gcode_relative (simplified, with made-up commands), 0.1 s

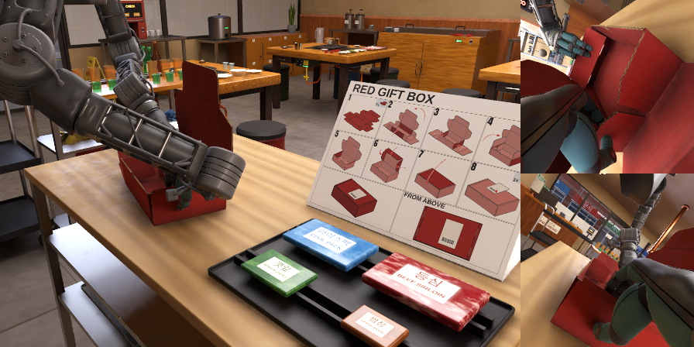R 200 -371 875, -14 50 -85, -22 83 52, 36, tips 16 23 124, 24 74 125, 6 74 125, -11 43 58. L 220 -122 863, 49 7 -87, -14 99 0, 0, tips 17 -36 106, 20 -50 107, 6 -45 63, -10 -43 56. Base. Camera 156 -1242 1262, 23 90 -37, 97 -25 -1

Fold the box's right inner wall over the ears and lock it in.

T1 G91 G1 X-0.3 Y-0.1 Z-1.1 A0.0 B0.0 C0.0 S34.3
T1 M100 (thumb) 0.1 -2.1 0.1
T1 M100 (index) 0.1 3.0 0.0
T1 M100 (middle) 0.0 2.0 0.0
